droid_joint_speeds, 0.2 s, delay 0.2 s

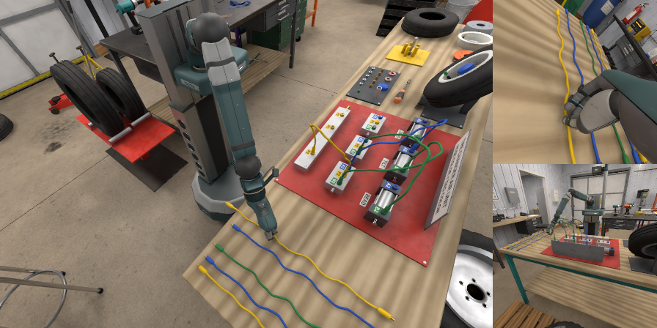R joints 33 63 81 -2 0, 634 -351 870, 1 -1 -100, 84 -54 2, 4, tips 15 37 124, 24 58 126, 6 56 125. Torso joints 738. Base. Camera 806 -578 1570, -45 44 -78, 77 63 -8

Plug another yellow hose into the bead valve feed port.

[0.08, -0.14, 0.31, -0.18, 0.00, 0.94, 0.002, -0.017, -0.002, 0.000, 0.013, -0.003, 0.000, 0.017, 0.000, 0.000, 0.000, 0.000, 0.00]
